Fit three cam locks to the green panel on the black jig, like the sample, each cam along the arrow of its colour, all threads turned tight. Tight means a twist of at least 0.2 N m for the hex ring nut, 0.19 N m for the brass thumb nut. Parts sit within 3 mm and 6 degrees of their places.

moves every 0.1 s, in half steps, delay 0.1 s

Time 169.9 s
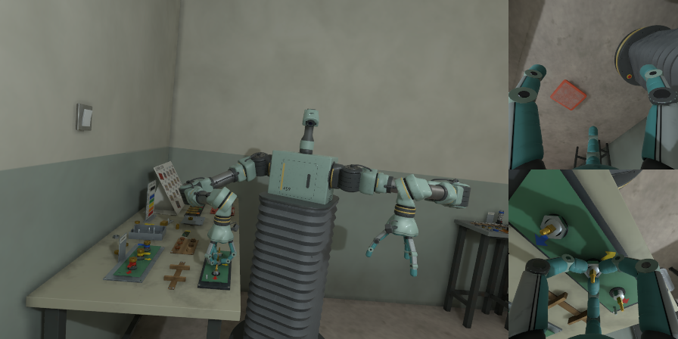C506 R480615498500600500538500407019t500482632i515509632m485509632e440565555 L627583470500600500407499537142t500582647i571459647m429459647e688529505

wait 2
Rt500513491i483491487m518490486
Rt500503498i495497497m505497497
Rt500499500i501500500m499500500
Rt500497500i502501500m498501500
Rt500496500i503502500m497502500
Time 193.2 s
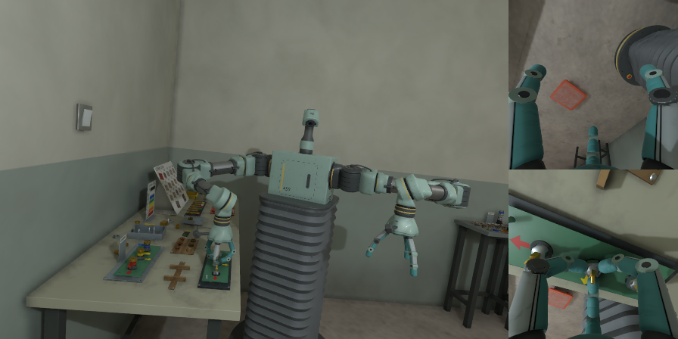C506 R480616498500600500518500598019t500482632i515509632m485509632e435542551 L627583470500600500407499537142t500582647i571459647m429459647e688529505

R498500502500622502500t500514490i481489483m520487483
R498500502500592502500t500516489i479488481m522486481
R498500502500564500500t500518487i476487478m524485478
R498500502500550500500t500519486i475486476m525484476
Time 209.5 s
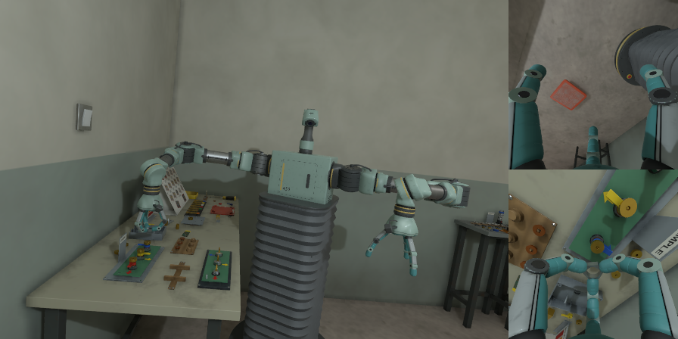C506 R411600516499600501401499484021t500481631i516509631m484509632e421524584 L626583470500600500407500537142t500582647i571459647m429459647e688529505

R631498438498482500500
R629496438498482500500
R629498438500482500500
R630498436500482498500
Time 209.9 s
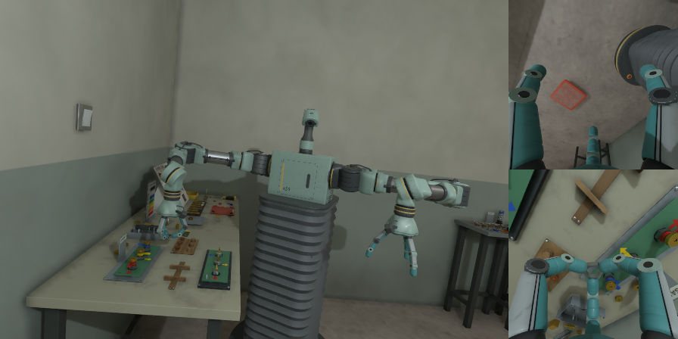C506 R434600504499600500404499473021t500481631i516509631m484509632e424524572 L626583470500600500407500537142t500582647i571459647m429459647e688529505

R630498436500482498500
R629498438498482498500
R629496438498482500500
R627500439498482500500
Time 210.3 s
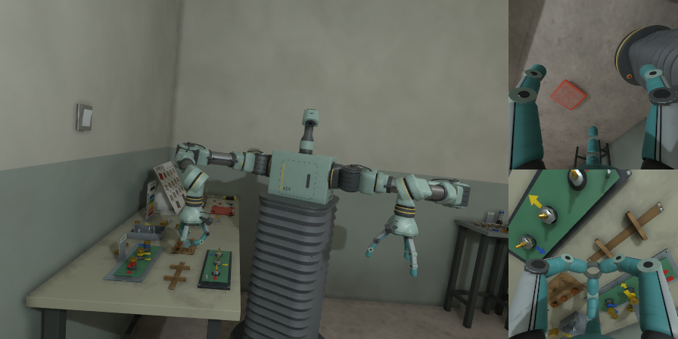C506 R457600492500600500407500462021t500481631i516509631m484509632e431524556 L627583470500600500407500537142t500582647i571459647m429459647e688529505

R614510446500484500500
R595524456500488498500
R559532472500492500500
R527532489
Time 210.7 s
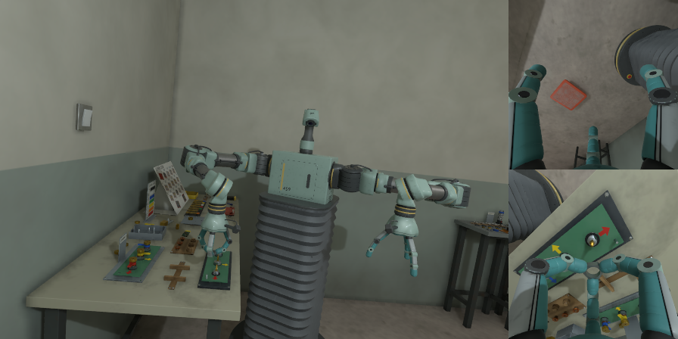C506 R478602481500600501412500453021t500481631i516509631m484509632e442525540 L627583470500600500407499537142t500582647i571459647m429459647e688529505

R504522498498498500500
hold
hold
Rt500503499i495496497
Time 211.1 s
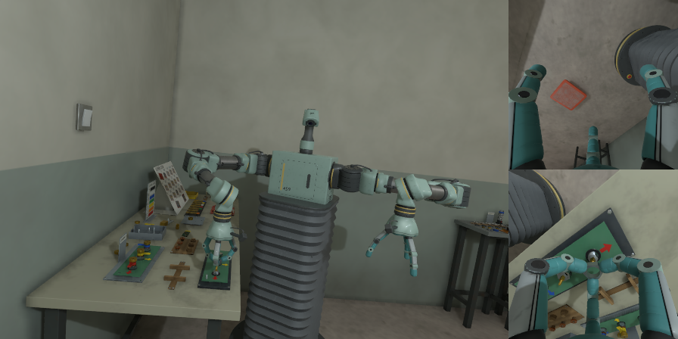C506 R481606479500600500413500452021t500481631i516509631m484509632e444529537 L627583470500600500407500537142t500582647i571459647m429459647e688529505

hold
R500498504
hold
R500506504
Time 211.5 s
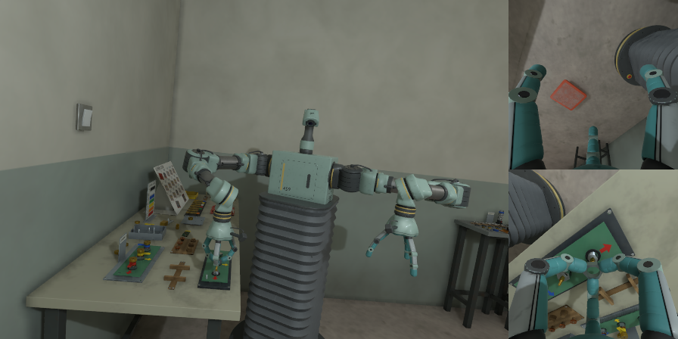C506 R482606479500600500413500452021t500481632i516508631m484509632e444529537 L627583470500600500407499537142t500582647i571459647m429459647e688529505

R497522506
R497536506
R498540504
R498534504
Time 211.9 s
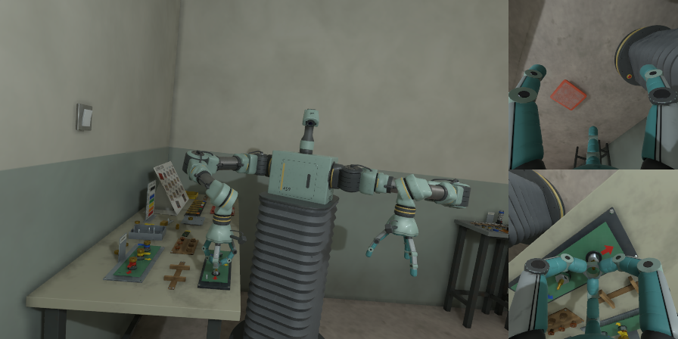C506 R481610480500600500413500452021t500481632i516508631m484509632e444531537 L627583470500600500407499537142t500582647i571459647m429459647e688529505

R500526502
R500516502
R500508502
R500502504
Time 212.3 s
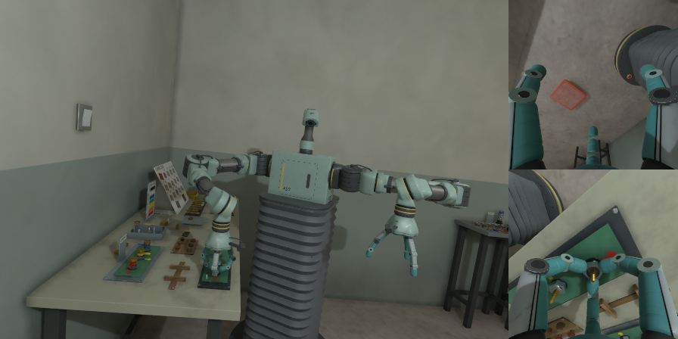C506 R481615480500600500412500452021t500481632i516508631m484509632e445534536 L627583470500600500407499537142t500582647i571459647m429459647e688529505

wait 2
Ri496497498m504498498
Rt500501499i499499499m502499499
Rt500499500i501500500m499500500
Rt500497500i502501500m498501500
Rt500496500i503501500m497502500
Rt500496500i503502500m497502500
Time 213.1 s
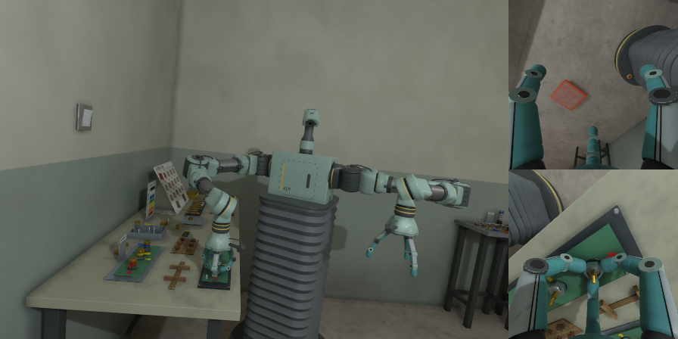C506 R481616480500600500412500452024t500480632i518509632m483509632e445535537 L627583470500600500407499537142t500582647i571459647m429459647e688529505

hold
Rm498501500
R500494502
R500482502t500500501i500501501m499501501
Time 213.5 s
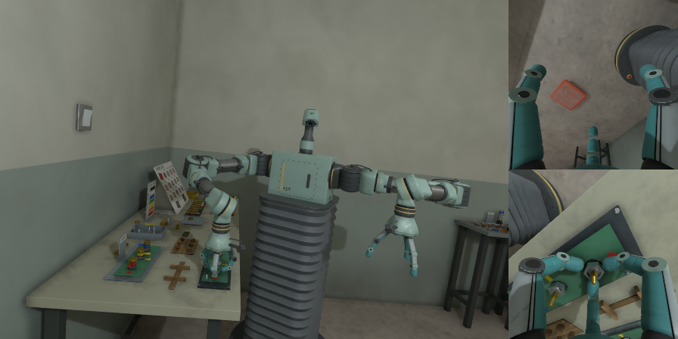C506 R481616480500600500413500452031t500476632i521511632m480511632e445535537 L627583470500600500407499537142t500582647i571459647m429459647e688529505

R500466502
R500448502
R500440502
R498442502
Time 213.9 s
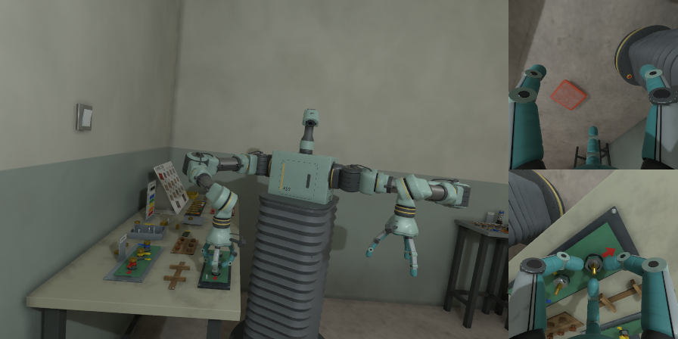C506 R481610480500600500412500452032t500476633i521512633m479512633e444532537 L627583470500600500407499537142t500582647i571459647m429459647e688529505

R498456504
R498472504
hold
hold
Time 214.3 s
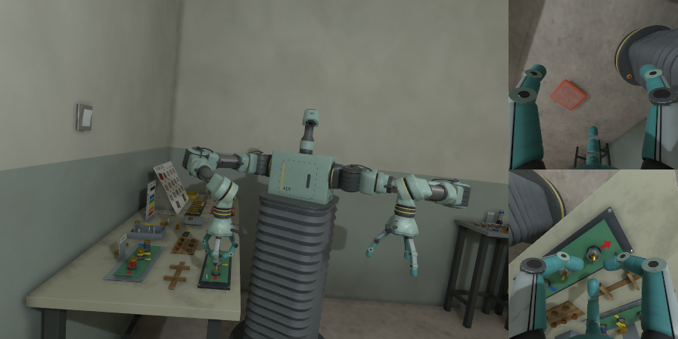C506 R481603480500600500413500452032t500476633i521512633m479512633e444526538 L627583470500600500407499537142t500582647i571459647m429459647e688529505

R500498502
hold
hold
hold
R498500504
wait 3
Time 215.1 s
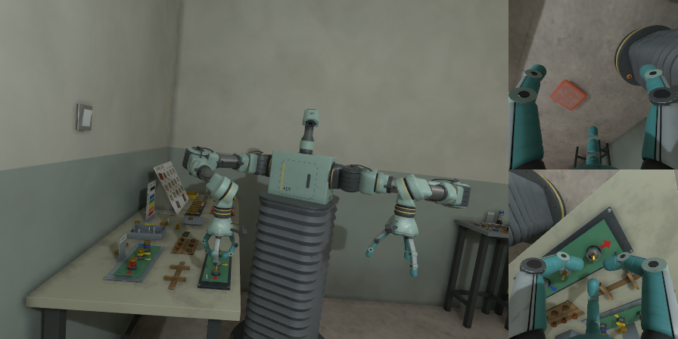C506 R481603480500600500412500452032t500476633i521512633m479512633e444526538 L627583470500600500407499537142t500582647i571459647m429459647e688529505

Rt500499500m499500500
Rt500493506i506504506m494504506
Rt500476514i521513514m479512514
Rt500457515i534520515m466520515
Rt500457508i539522508m461522508
Rt500467500i528516501m473516501
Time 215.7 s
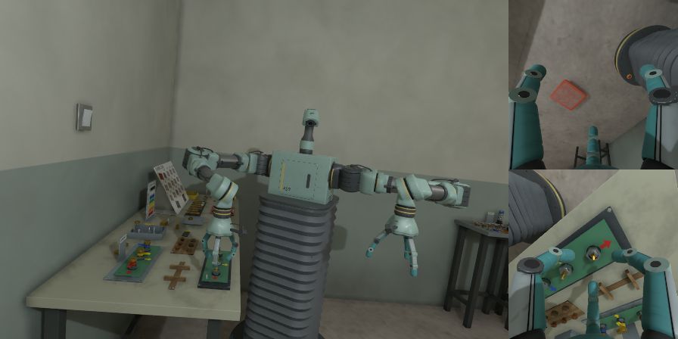C506 R481603480500600500413500452077t500452647i540523646m460523646e444526538 L627583470500600500407499537142t500582647i571459647m429459647e688529505

Rt500482497i518510497m482510497
Rm491505498
hold
hold
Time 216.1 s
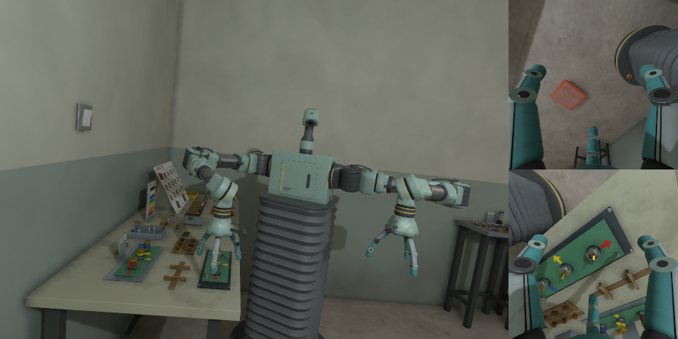C506 R481603480500600500413500452142t500419647i569540647m431540647e444526538 L627583470500600500407499537142t500582647i571459647m429459647e688529505

hold
Rt500505501i496498500m503499500
Rt500514504i488493504m510494503
Rt500532507i478488505m522488506
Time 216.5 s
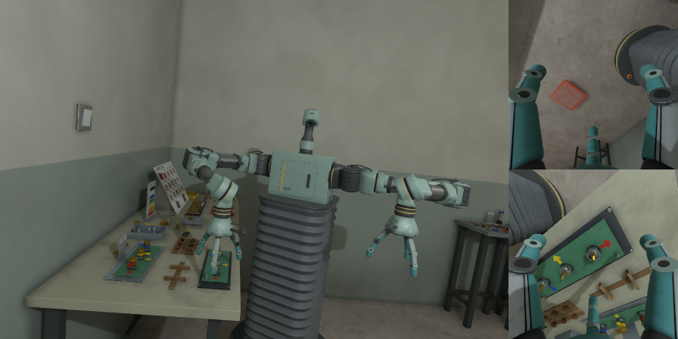C506 R481603480500600500413500452142t500419647i570540647m429541647e444526538 L627583470500600500407499537142t500582647i571459647m429459647e688529505

Rt500532506i478488504m522487505
Rt500525502i478487502m522487503
Rt500515499i479487499m521487500
Rt500510498i481489498m518490499
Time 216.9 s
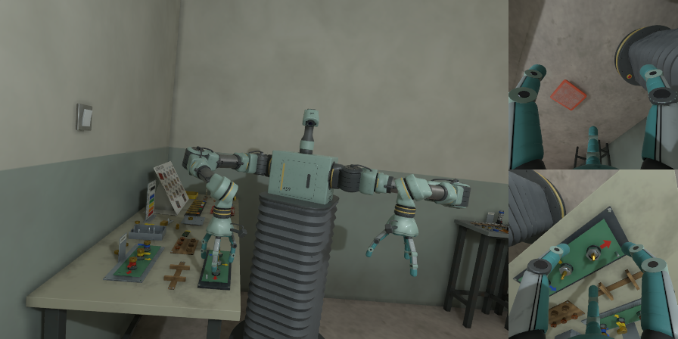C506 R481603480500600500413500452080t500456653i543525651m456526652e444526538 L627583470500600500407499537142t500582647i571459647m429459647e688529505

Rt500509497i486492497m514492497
Rt500511495i490494496m510495497
Rt500510495m507496496
Rm505497497
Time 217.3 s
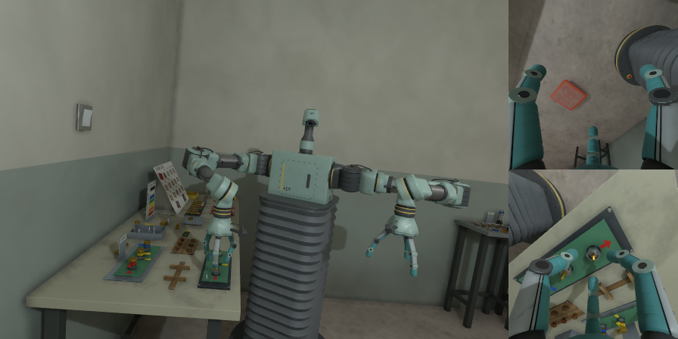C506 R481603480500600500413500452048t500467650i526515648m472516650e444526538 L627583470500600500407499537142t500582647i571459647m429459647e688529505

Rt500503499
hold
Rm501499499
R500500502500496500500t500505498i493496498m508496497
R500502502500492500500t500501500i498499500m502499500
R500506502500488500500t500506498i494496498m506496498
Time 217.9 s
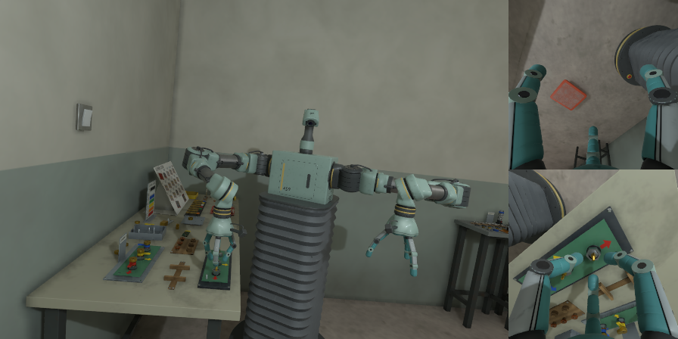C506 R481603480500600500413500451034t500475646i522513646m478512646e444526538 L627583470500600500407499537142t500582647i571459647m429459647e688529505

R500508502500488500500t500499501i502501501m498501501
R500506502500488500500
R500506502
R500518502500494500500
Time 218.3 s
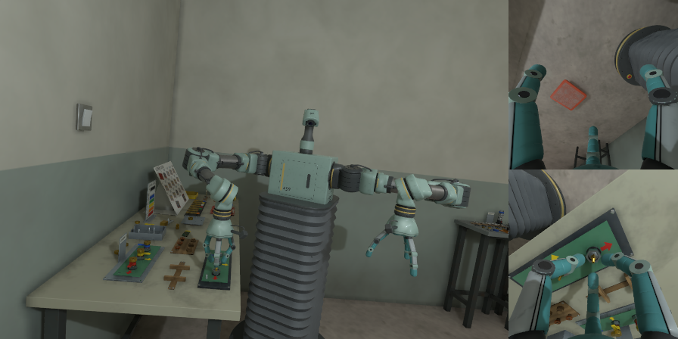C506 R481605480500600500416500445030t500476646i520511646m480511646e444527537 L627583470500600500407499537142t500582647i571459647m429459647e688529505

R500530502
R500536502
R500530502
R500518502
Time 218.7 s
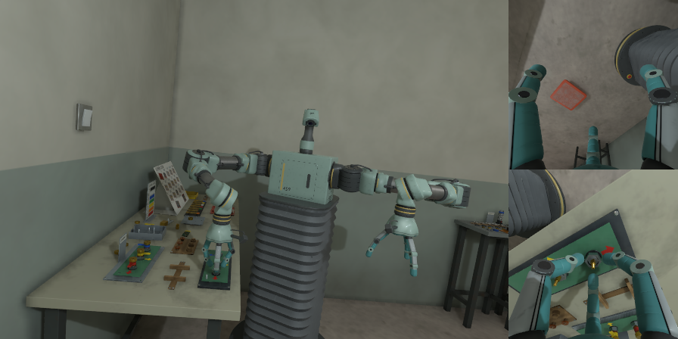C506 R481609480500600501418500443033t500475647i522512647m479512646e445530536 L627583470500600500407499537142t500582647i571459647m429459647e688529505

hold
R500500504
hold
hold
Rt500504500i496498500m503498500
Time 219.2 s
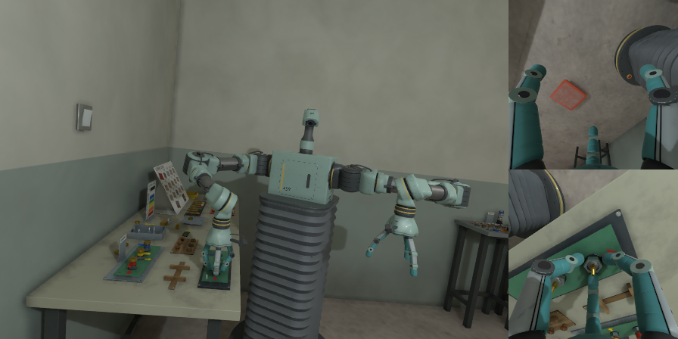C506 R481612480500600500418500443033t500475647i522512647m479512646e445531536 L627583470500600500407499537142t500582647i571459647m429459647e688529505

R500500502t500505500m504498500
Rt500505500i495498500
R500500502498508500500t500505500i495497500m504498500
R500498502498546500500t500505500i495497500m504498500
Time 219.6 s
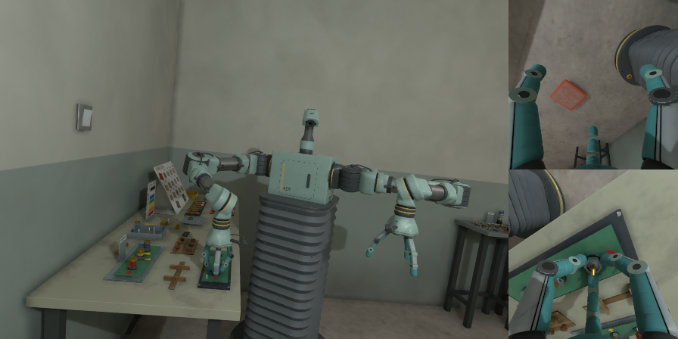C506 R481612480500600500418500443024t500480647i517510647m482510646e445532536 L627583470500600500407499537142t500582647i571459647m429459647e688529505

R500498504498590500500t500500499i498499500m499500500
R500498502500622500500t500513494i484491491m514491492
R500498502500632500500t500524486i471483478m528483479
R498498502500636500500t500528483i466481472m533480474
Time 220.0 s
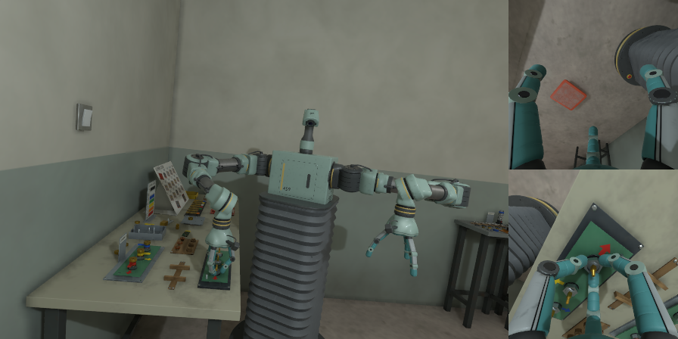C506 R481613480500600500400500493020t500482646i516509647m484510646e444534537 L627583470500600500407500537142t500582647i571459647m429459647e688529505

R498496504500636500500t500530481i464480469m535479471
R500496504500636500500t500530480i463480468m535478469
R500496504500634500500e502536504
R500496504500636500500
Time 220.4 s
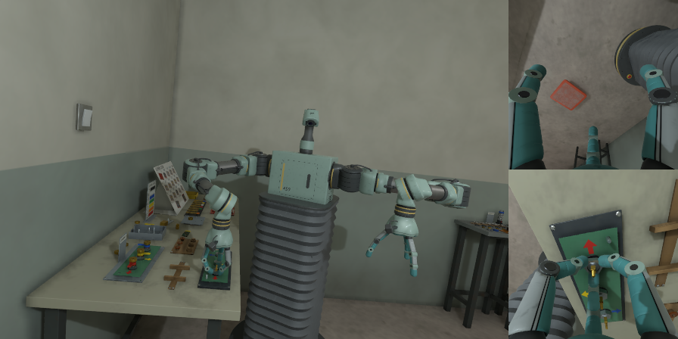C506 R481613480500600500427500569018t500483646i515508646m485509645e444538538 L627583470500600500407499537142t500582647i571459647m429459647e688529505

R500496504500636500500
R500496504500636502500
R500496504500634502500
R500496504500634502500
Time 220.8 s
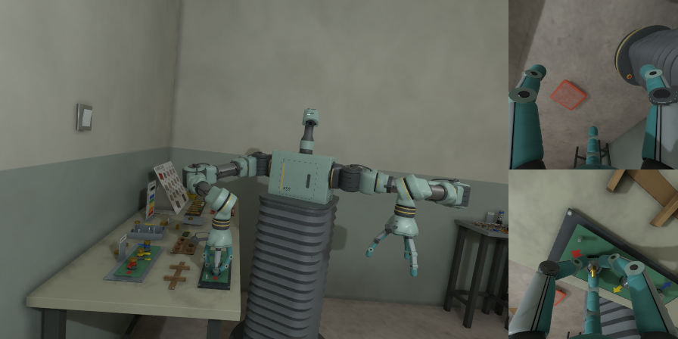C506 R481613480500600500502500600018t500483646i515508646m485509645e444544539 L627583470500600500407499537142t500582647i571459647m429459647e688528505

R500496504500634500500
R500496504500634500500
R500496504500634500500
R502498502500636500500e512542503
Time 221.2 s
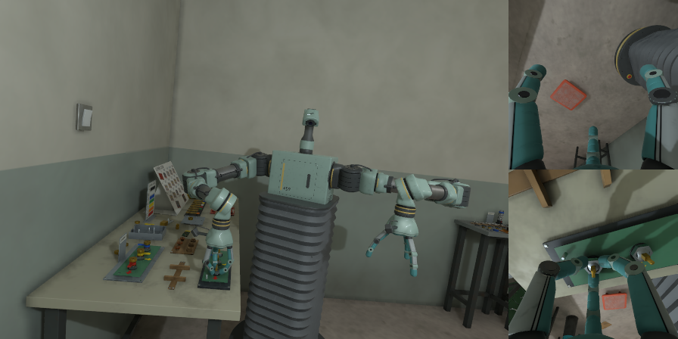C506 R481613480500600500575500567018t500484646i515509646m485509645e445550540 L627583470500600500407499537142t500582647i571459647m429459647e688528505

R500496502500636500500e510530501
R500496502500636500500
R500496502500634500500e504506498
R502498502500634502500e502500498
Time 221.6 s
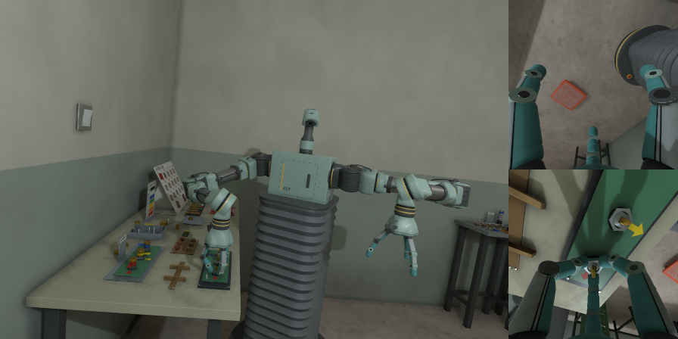C506 R481613480500600500599500490018t500484646i515509646m485509645e446555541 L627583470500600500407500537142t500582647i571459647m429459647e688528505

R500496502500634502500e500494498
R500496502500634500500
R500496502500628500500
R500496502498590500500e506516501
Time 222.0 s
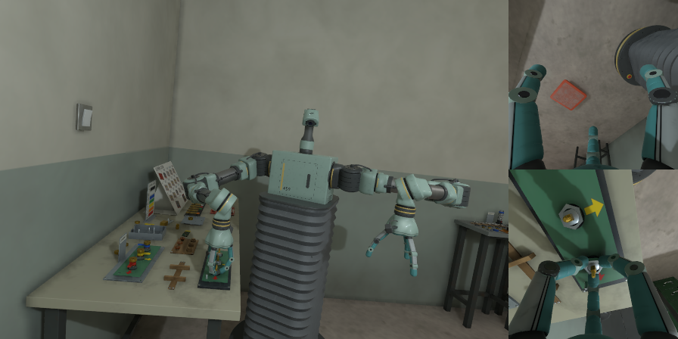C506 R481613480500600500560500420018t500483646i515509646m485509645e446556541 L627583470500600500407499537142t500582647i571459647m429459647e688528505

R500496502
R500496502500512500500
hold
R500496502500500500500
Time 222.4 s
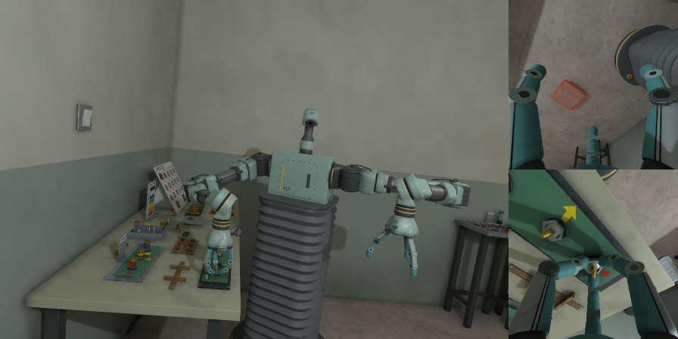C506 R481613480500600500534500406018t500484646i515509646m485509645e447558541 L627583470500600500407500537142t500582647i571459647m429459647e688529505

Rt500523486i470484477m528482479
Rt500508496i488494494m511493494
Rt500499500i501500500m500501500
Rt500498500i502501500m499501500
Rt500498500i502502500m498502500
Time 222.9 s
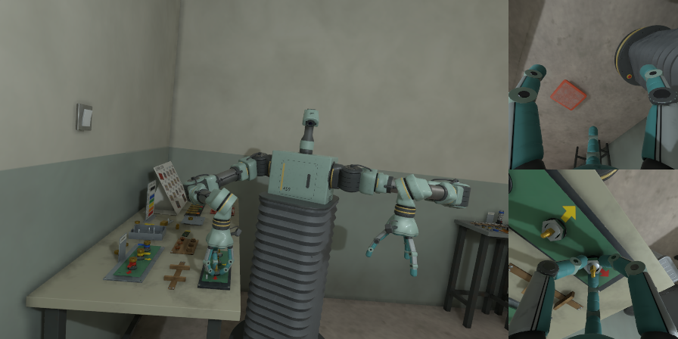C506 R481613480500600500535500406022t500481646i516509646m483510646e447558541 L627583470500600500407499537142t500582647i571459647m429459647e688529505

Rt500497500i503502500m497502500
Rt500496500i504503500m496503500
Rt500496500m497501500
hold
hold
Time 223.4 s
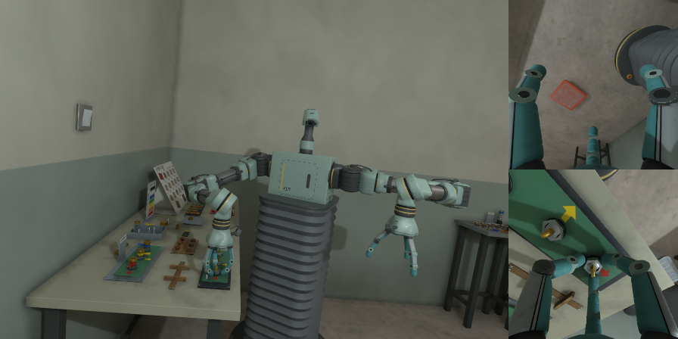C506 R481613480500600500535500406031t500476646i520512646m479512646e447558541 L627583470500600500407499537142t500582647i571459647m429459647e688529505

R500498502500492500500i501500500
R500496502500452500500
R500492502500404500500
R498492502500370500500
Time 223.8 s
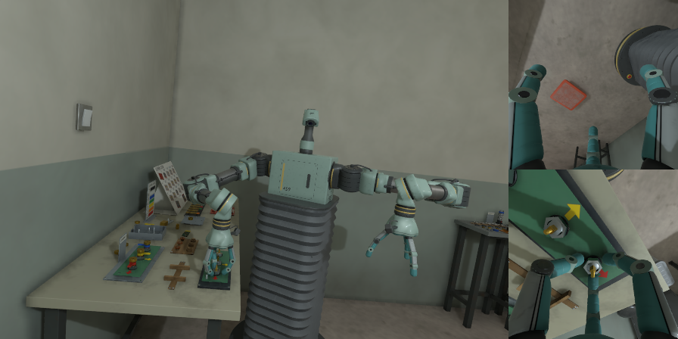C506 R482613480500600500549500413033t500475646i522512646m479512646e447557541 L627583470500600500407499537142t500582647i571459647m429459647e688529505

R498494504500358498500
R498496504500356498500
R498496504500356498500
R500496502500356500500
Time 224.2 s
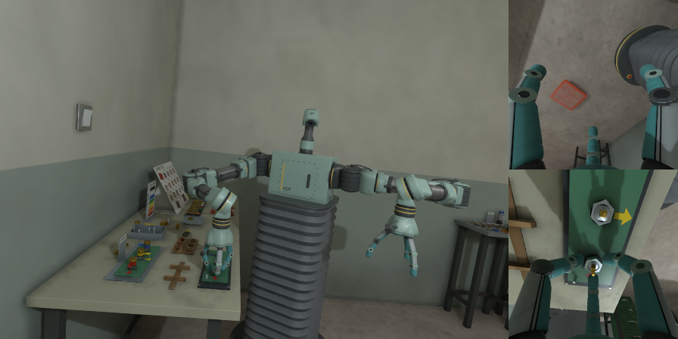C506 R481612480500600500598500480033t500475646i522512646m479512646e445550540 L627583470500600500407499537142t500582647i571459647m429459647e688529505

R500498502500356500500
R500498502500356500500
R500498502500356500500
R500496502500356498500
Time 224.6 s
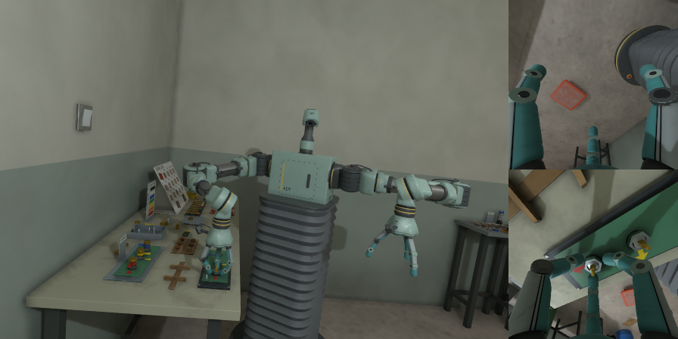C506 R481612480500600501578500563033t500475646i522512646m479512646e444543539 L627583470500600500407499537142t500582647i571459647m429459647e688529505

R500496504500356498500
R500496504500356498500
R500496504498356500500
R500498502498356500500
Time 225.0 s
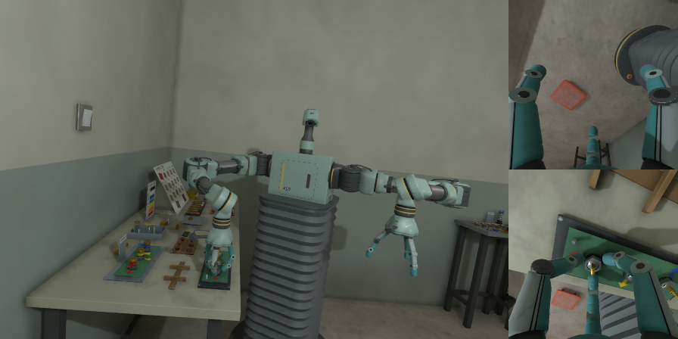C506 R481612480500600501501499600033t500475646i522512646m479512646e444537538 L627583470500600500407500537142t500582647i571459647m429459647e688529505

R500498502500356500500
R500498502500356500500
R500496502500356500500
R498496502500356498500
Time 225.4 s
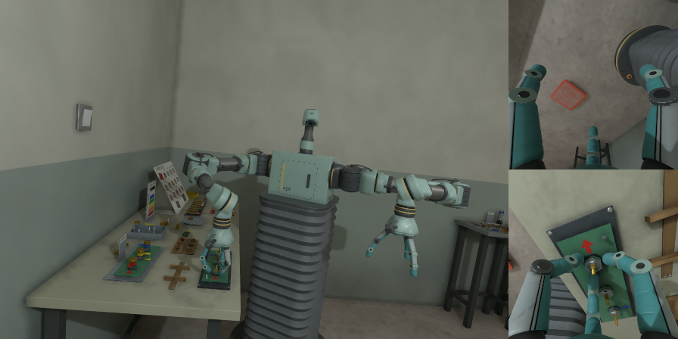C506 R481612480500600500423500564033t500475646i522512646m479512646e445532536 L627583470500600500407499537142t500582647i571459647m429459647e688529505

R500496504500356498500
R498496502500356500500
R500498504500356500500
R500498502500356500500
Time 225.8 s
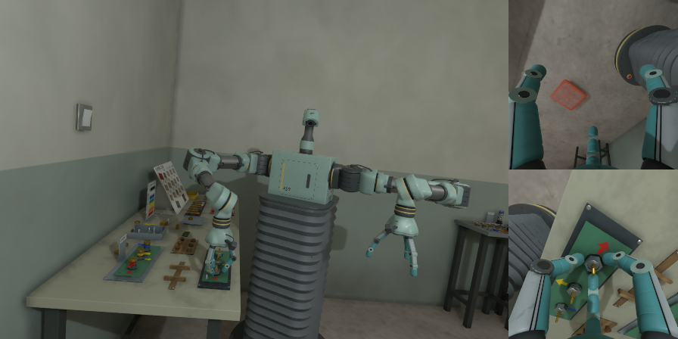C506 R481612480500600500402500481033t500475646i522512646m479512646e445528536 L627583470500600500407500537142t500582647i571459647m429459647e688529505

R500498502500364500500
R500496502500406500500
R500496504500452500500
R500498504
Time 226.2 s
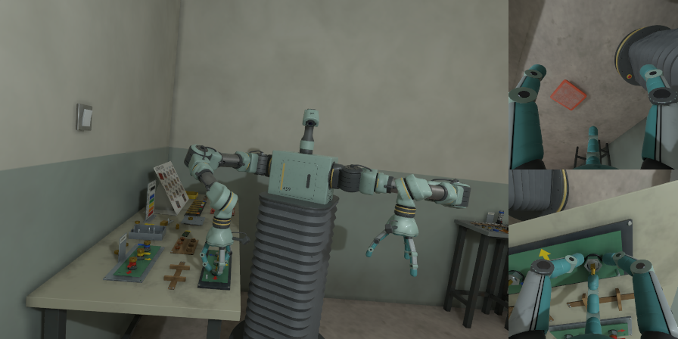C506 R481612480500600500439500421033t500475646i522512646m479512646e447524535 L627583470500600500407499537142t500582647i571459647m429459647e688529505

hold
hold
R498500502t500503500i497498500m502499500
R500504502t500504500i496498500m503498500
R500504502t500504500i496498500
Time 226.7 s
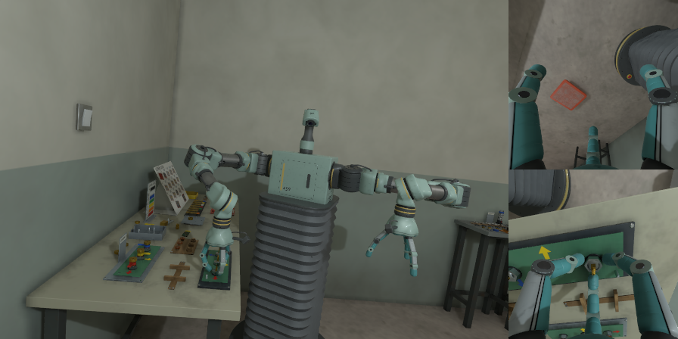C506 R481612480500600500441500419031t500477646i521512647m480512646e447524535 L627583470500600500407499537142t500582647i571459647m429459647e688529505

R500502502500508500500t500504500i496498500m503498500
R498498502500550500500t500504500i496498500m503498500
R500498502500596500500t500504500i496498500m503498500
R500498502500632500500t500499500i499500500m500501500e493528505
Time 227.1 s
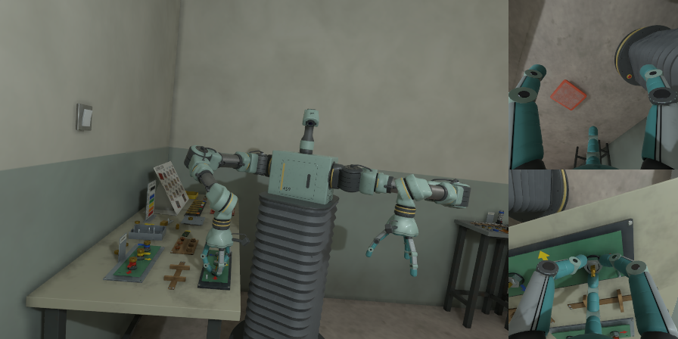C506 R481613480500600500423500436023t500481647i517509647m483510646e447526535 L627583470500600500407499537142t500582647i571459647m429459647e688529505

R500498502500642500500t500512494i484491491m514492492
R498498502498646500500t500524486i470483478m528483480
R498498504498644500500t500531479i462479466m536478468
R500496504500644500500t500530480i464480468m535479469
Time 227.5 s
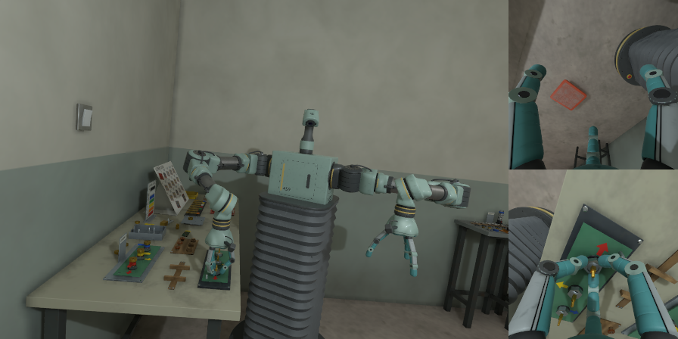C506 R481613479500600500402500519018t500483645i515508646m484509645e445531536 L627583470500600500407499537142t500582647i571459647m429459647e688529505

R500496504500644500500m535479470
R500496504500646500500t500529481
R500496504500646502500
R500496504500644500500
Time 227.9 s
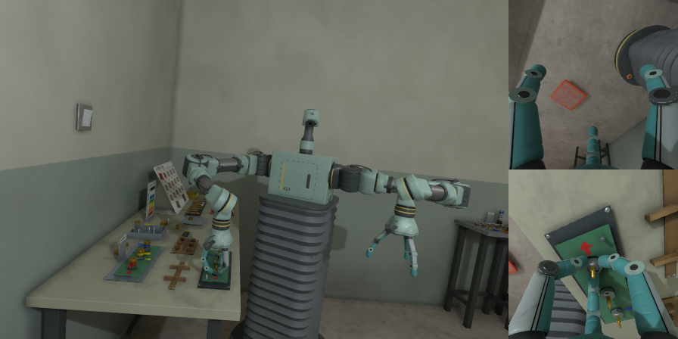C506 R481613479500600500443500582018t500483645i515508646m485509645e444534537 L627583470500600500407499537142t500582647i571459647m429459647e688529505

R500496502500644500500
R500496502500644500500
R500496502500646500500
R502496502500644500500
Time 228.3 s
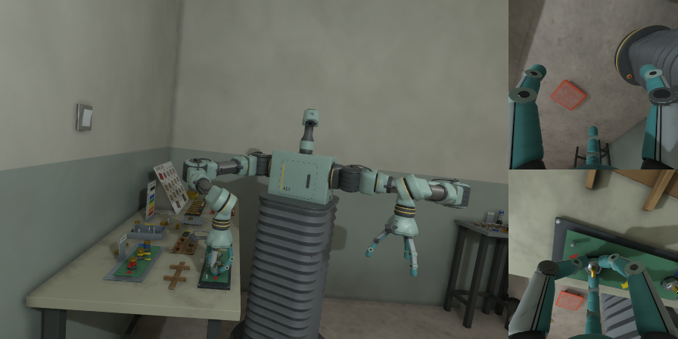C506 R481613480500600500527500596018t500483645i515508646m485509645e444539538 L627583470500600500407500537142t500582647i571459647m429459647e688529505

R502496502500644500500
R502496502500644500500
R500496502500646500500
R500496502500644502500i463481468m534478470e508542505
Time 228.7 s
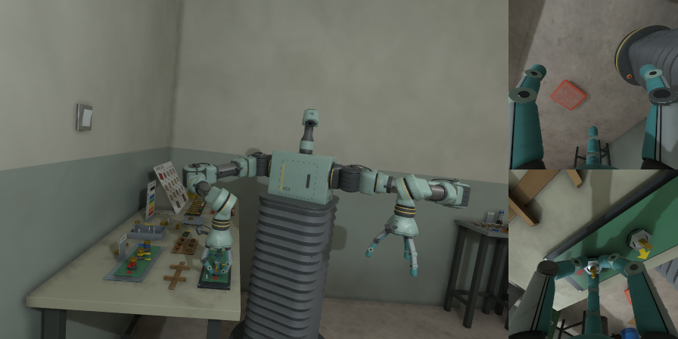C506 R481613480500600500592500540018t500483645i515508646m485509645e444544539 L627583470500600500407500537142t500582647i571459647m429459647e688529505

R500496502500644502500
R502496502500644500500
R500496500498644500500
R500496500498644500500
